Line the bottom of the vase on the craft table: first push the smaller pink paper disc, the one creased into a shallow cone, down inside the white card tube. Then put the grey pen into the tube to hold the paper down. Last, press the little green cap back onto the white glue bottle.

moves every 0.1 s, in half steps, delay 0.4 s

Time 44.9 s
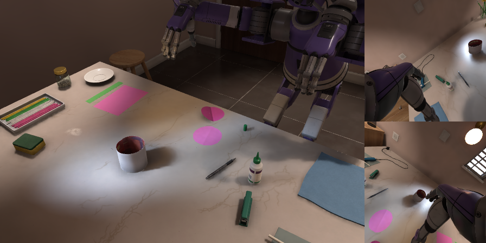C537 R494602487500600500437500422096t515488623i521606624m504606625r487607622e498593570 L575597421500600500563500578096t515512623i521394624m504394625r487393622e657581426

hold
Rm500498500
Ri498500500m500481499r500489501
Ri496500500m500456485r500458494
Ri495500500m502444462r502436467
Rm502458456r503448447
Ri498500500m502481468r502476456
Rr501496478
Rm500499494r500499493
Ri500499500m500500495r500500495
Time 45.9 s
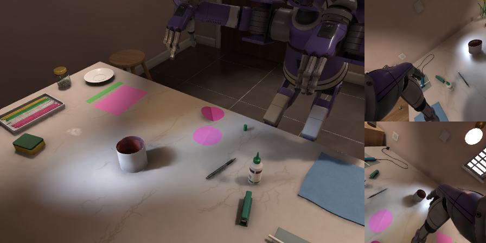C537 R494602487500600500437500422076t515488623i517605624m505553600r488551604e498593570 L575597421500600500563500578096t515512623i521394624m504394625r487393622e657581426

R505516504500506500500t500506501i499494501r500501496
R511538509500514500500t500511501i499489501
R518564514500522500500t500512501i500485501
R524582516500530500500t500513500i500486500
R529594519500534500500t500513500i500487500
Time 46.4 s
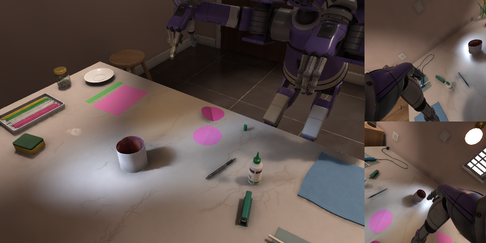C537 R494602487500600500437500423071t515488623i516604624m506543575r490539567e498593570 L575597421500600500563500578096t515512623i521394624m504394625r487393622e657581426

R528598520500536500500t500513500i500489500
R528598520500536500500t500506500i500494500
R526596520501536498500t500505500i500497500
R529598519501534498500t500503500i500499500e498522490
R529598519500534500500t500503500
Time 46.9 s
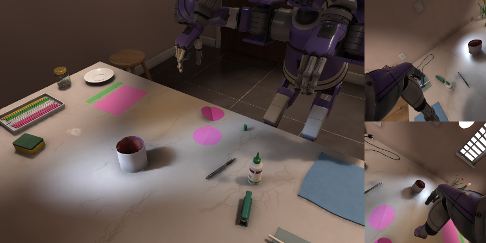C537 R500621491500600500420500440041t515507624i515583625m506543574r490540566e498598574 L575597421500600500563500578096t515512623i521394624m504394625r487393622e657581426

R527596518500534500500t500503500i500495500
R525596517500536500500t500501500i500499500
R524594516500536500500i500501500
R524592516500534500500
R519578512500528500500e499530471
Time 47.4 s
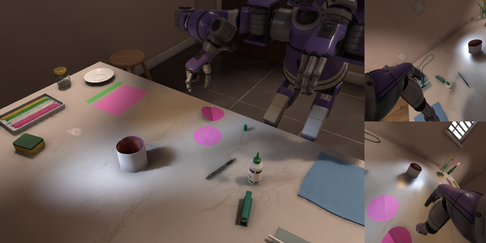C537 R507646496500600500406500467031t515514624i515578625m506543574r490540566e497605573 L575597421500600500563500578096t515512623i521394624m504394625r487393622e657581426

R512562507500520500500e500514474
R505534504500512500500e500502485
R501514503
hold
R500500500
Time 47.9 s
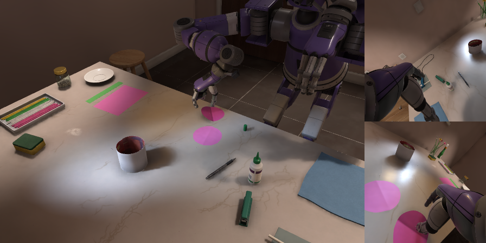C537 R513669500500600500400500495030t515515624i515578625m506543574r490540566e497616565 L575597421500600500563500578096t515512623i521394624m504394625r487393622e657581426

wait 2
R500500500
R500504500
R502508501
R502510501
R500512500
R500512500
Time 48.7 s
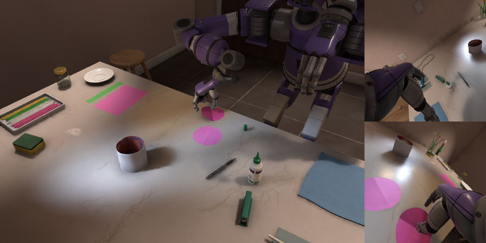C537 R513672501500600500400500498030t515515624i515578625m506543574r490540566e497616563 L575597421500600500563500578096t515512623i521394624m504394625r487393622e657581426

R501510498
R501510498
R500510500
R500510500
R500510500
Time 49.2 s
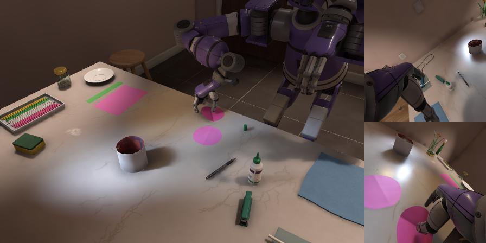C537 R513674501500600500400500498030t515515624i515578625m506543574r490540566e497617563 L575597421500600500563500578096t515512623i521394624m504394625r487393622e657581426

R500512500
R500500500
hold
hold
hold
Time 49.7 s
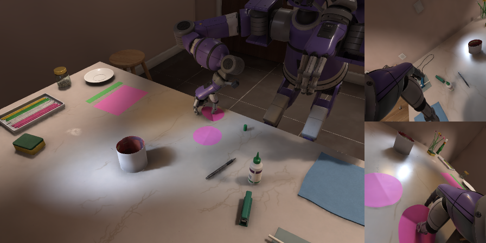C537 R513676500500600500400500498030t515515624i515578625m506543574r490540566e497618563 L575597421500600500563500578096t515512623i521394624m504394625r487393622e657581426

hold
hold
R500498500t500503500i500497500
Rt500505500i500495500
hold
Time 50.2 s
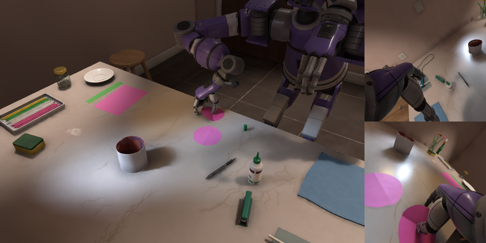C537 R513676500500600500400500498031t515515624i515579625m506543574r490540566e497618563 L575597421500600500563500578096t515512623i521394624m504394625r487393622e657581426

Rt500504500i500495500
Rt500504500i500495500
hold
Rt500504500i500495500
Rt500504500i500495500
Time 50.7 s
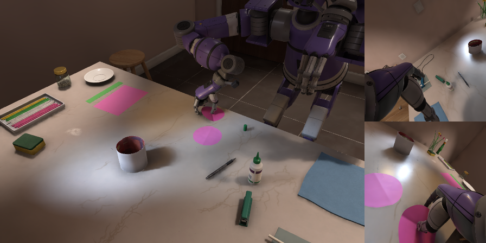C537 R513676500500600500400500498025t515519624i515575625m506543574r490540566e497618563 L575597421500600500563500578096t515512623i521394624m504394625r487393622e657581426

Rt500504500i500495500
Rt500504500i500495500
Rt500504500i500495500
Rt500504500i500495500
Rt500505500i500495500
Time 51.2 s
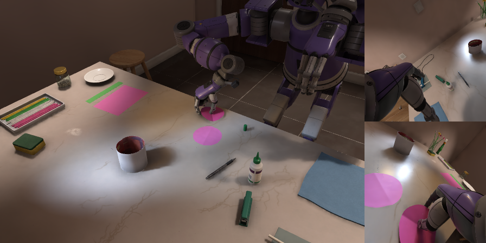C537 R513676500500600500400500498017t515524624i515568625m506543574r490540566e497618563 L575597421500600500563500578096t515512623i521394624m504394625r487393622e657581426

Ri500495500
Rt500505500i501495500
Rt500505500i501494500
Rt500505500i501494500
Rt499505500i500494500
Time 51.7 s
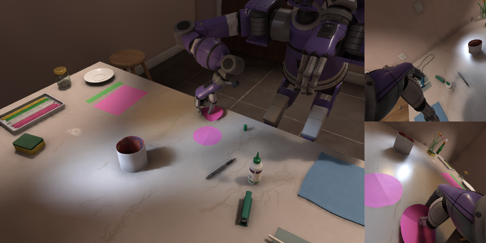C537 R513676500500600500400500498007t515530624i516561626m506543574r490540566e497618563 L575597421500600500563500578096t515512623i521394624m504394625r487393622e657581426

Rt499505500i500494499
Rt500505500i501494498
Rt500506500
R498488499t500507500
R495462496499498502500t500508499
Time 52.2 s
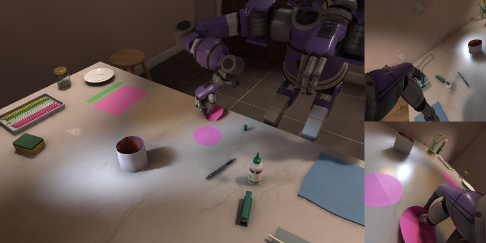C537 R513676500500600500400500498000t515537625i517553626m506543574r490540566e497618563 L575597421500600500563500578096t515512623i521394624m504394625r487393622e657581426

R483442484498494504500t500506498i500497499
R463438463500488506500t501512496i501490497m500500499r500500499
R443442446499484508500t502516495i502486495m500500497r500500497
R434450435496482509500i503485495
R431456432495482511500m500500497r500500497
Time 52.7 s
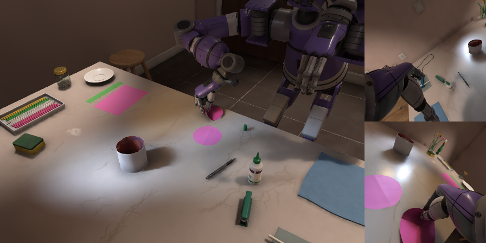C537 R513673500500600500400500498000t514540626i517553626m506543574r490540566e497617563 L575597421500600500563500578096t515512623i521394624m504394625r487393622e657581426

R429462431495482511500t502516494m500500497r500500497
R427466431495482511500i501485494m500500497
R426470428495482511500m500500497r500500497e500484478
R426472428495482511500t503515495m500500497r500501497e501484472
R426474428495482511500m500500497
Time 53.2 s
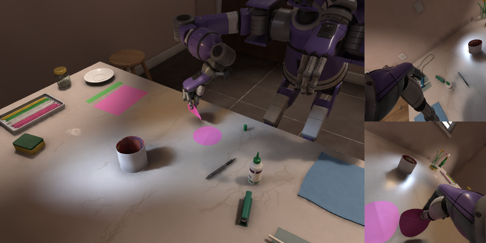C537 R499659487493600497401493485000t515541626i518552626m506543571r490540563e496611561 L575597421500600500563500578096t515512623i521394624m504394625r487393622e657581426

R425478430495482511500m500500497r500501497
R426478428495484511500m501500497r500501498
R425480430495484511500m500501498
R424482427495482511500r500501499
R422484426495482511500m500501499r500501499
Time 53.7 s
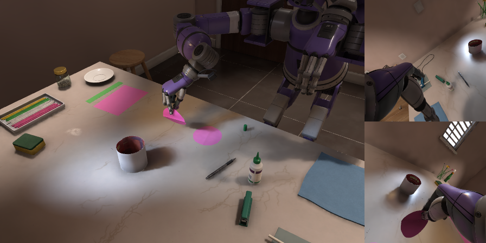C537 R480651469485599493406484470000t511542625i518552626m506544566r490541558e497607554 L575597421500600500563500578096t515512623i521394624m504394625r487393622e657582426

R426486428495482511500
R425488425495482511500
R427494431495482511500
R437502439496486509500
R452510454494488508500
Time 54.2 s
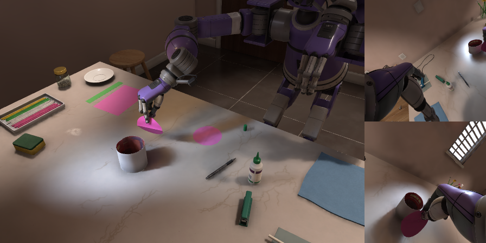C537 R461646450478597488413475457000t511542625i518552626m506545563r490543556e498606543 L575597421500600500563500578096t515512623i521394624m504394625r487393622e657581426

R471514471
R486510488498496504500
hold
R500502500499500502500
hold
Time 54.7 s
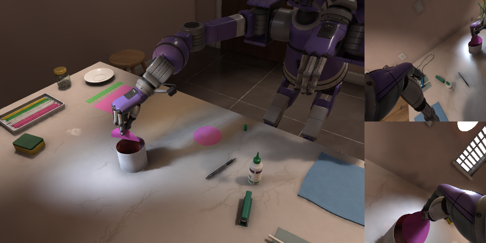C537 R444644434473595481422467446000t511542625i518551626m506545563r490543556e504608527 L575597421500600500563500578096t515512623i521394624m504394625r487393622e657581426

hold
R502520501
R504538502
R507548505
R508542506
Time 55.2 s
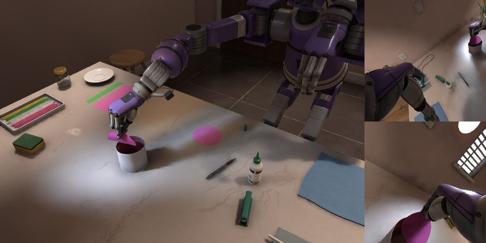C537 R442645432472594480424465445000t511542625i518551626m506545563r490543556e505609525 L575597421500600500563500578096t515512623i521394624m504394625r487393622e657581426

R510540508
R508536506
R505534504
R502532501
R500530500
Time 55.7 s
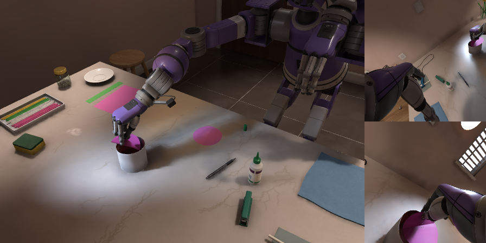C537 R444654433472594480424465445000t511542625i518551626m506545563r490543556e504612526 L575597421500600500563500578096t515512623i521394624m504394625r487393622e657581426

R502528501
R502518501
hold
hold
hold
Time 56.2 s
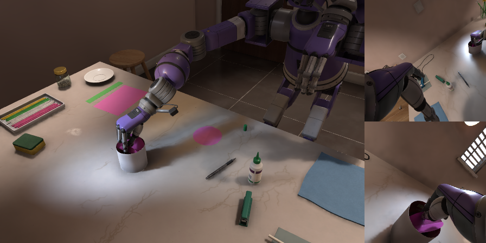C537 R445662434472594480424465445000t511542625i518551626m506545563r490543556e504616527 L575597421500600500563500578096t515512623i521394624m504394625r487393622e657581426

Rt505511497i501490496m500500501r500500501
Rt504500499i498500499m500499506r500499505
Rt504489500i497513501m500498508r500497507
Rt504487500i497514500m500500506r500499506
Rt504486499i498513499m500500503r500499506
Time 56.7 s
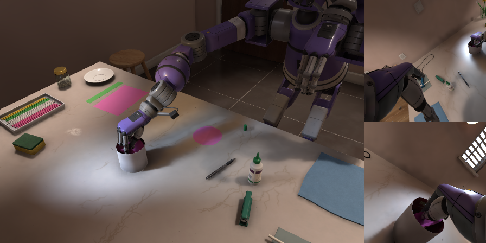C537 R445664434472594480424465445000t511542625i518551626m506545563r490543556e505617527 L575597421500600500563500578096t515512623i521394624m504394625r487393622e657581426

Rt501494499i499505499m500500502
Rt500498500i500501500m500500502
Rm500500502
R500494500i500499500m500500502
R500482500
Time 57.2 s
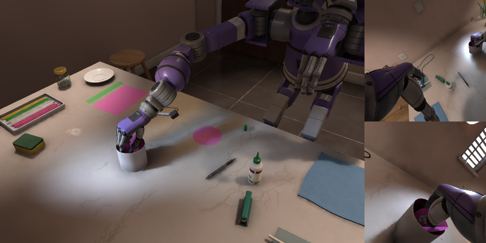C537 R445664434472594480424465445008t515531625i515564625m507544570r490541563e505617527 L575597421500600500563500578096t515512623i521394624m504394625r487393622e657581426

R500466500m500500502
R500456500
R498444499
R498434499501500498500
R504434502502500494500
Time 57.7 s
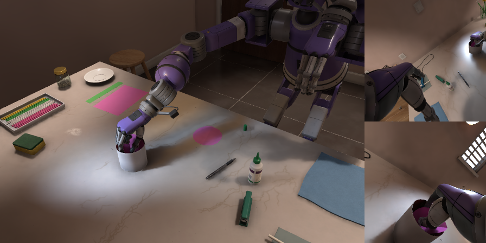C537 R445663434472594480424466445010t515529625i515565625m507543573r490540566e504617527 L575597421500600500563500578096t515512623i521394624m504394625r487393622e657581426

R510448506506500492500
R520470510513500484500
R529486514519500475500
R535494515520500472500
R536496517521500470500
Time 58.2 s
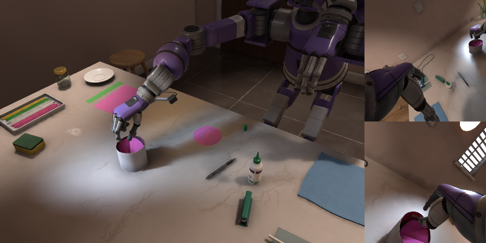C537 R445649434473594481423467445010t515529625i515565625m507543575r490540566e504610528 L575597421500600500563500578096t515512623i521394624m504394625r487393622e657581426

R536496517521500470500
R534498516520500472500
R530500512516500476500
R522498509513500484500
R513498505508500490500
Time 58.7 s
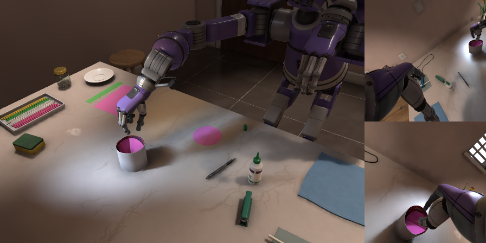C537 R453645438493600495419491442010t515529625i515565625m507543575r490540566e505604525 L575597421500600500563500578096t515512623i521394624m504394625r487393622e657581426

hold
hold
hold
Rt500498500i500503501m499500501
Rt499488502i500515503m499500513r500498508
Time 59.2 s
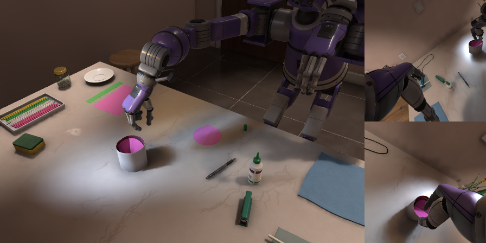C537 R460644442511599508419513442010t515529625i515565625m507543575r490540566e509601519 L575597421500600500563500578096t515512623i521394624m504394625r487393622e657581426

Rt500473502i501528502m498517537r499502529
Rt501469500i502530499m498548547r498531552
Rt501470496i503524496m498559535r498558547
Rt500482496i505515496m500547514r499559526
Ri502508498m500518501r499540504
Ri503504499m500508499r500517498
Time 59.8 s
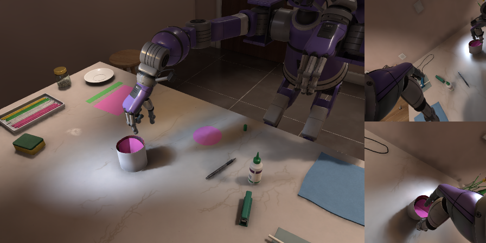C537 R460644442511599508419514442041t515511627i515586628m505549601r489538585e509601518 L575597421500600500563500578096t515512623i521394624m504394625r487393622e657581426

Rm500504500r500508499
R499510502
R498528506r500501500
R498544506i500503499
R498548506
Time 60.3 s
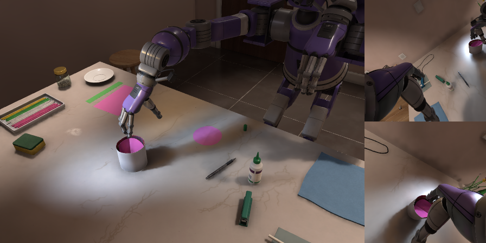C537 R460644442511599508419514442096t515488623i520605624m504604625r488605622e509601518 L575597421500600500563500578096t515512623i521394624m504394625r487393622e657581426

R501550503
R500550500
R500550500
R500550500
R500546500
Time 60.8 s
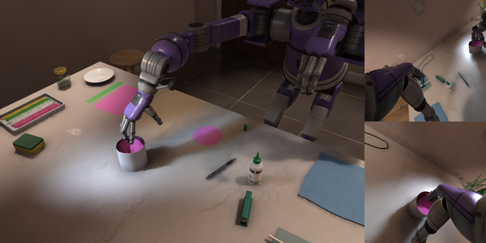C537 R460653443511599508419514442096t515488623i521604625m504607625r488607622e507605520 L575597421500600500563500578096t515512623i521394624m504394625r487393622e657581426

R500542500
R500538500
R500532500
R500530500
R500526500
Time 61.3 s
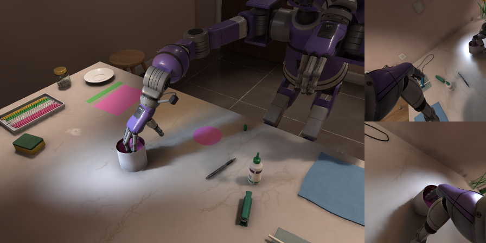C537 R460665443511599508419514442096t515488623i521605625m504607625r488607622e507611521 L575597421500600500563500578096t515512623i521394624m504394625r487393622e657581426

R500520500
hold
R500498500
R500482500
R498470499
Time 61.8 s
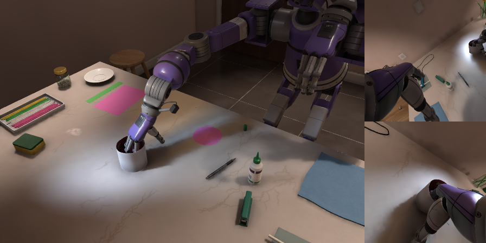C537 R460673443511599508419514442096t515488623i521605625m504607625r488607622e508615520 L575597421500600500563500578096t515512623i521394624m504394625r487393622e657581426

R493468495
R489478491
R486496488
R489516491
R493532495
